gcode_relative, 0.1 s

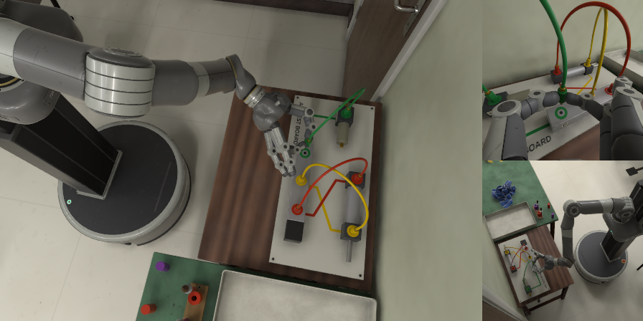R 776 57 127, 85 -37 -36, -40 -91 -1, 8, tips 0 -18 159, 30 103 174, 0 14 161, -30 96 175. Camera 714 -340 1008, -11 33 -94, 97 23 -3

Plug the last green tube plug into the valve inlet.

G91 G1 X-0.5 Y-0.1 Z-7.0 A-1.1 B-0.4 C0.5 S0.0
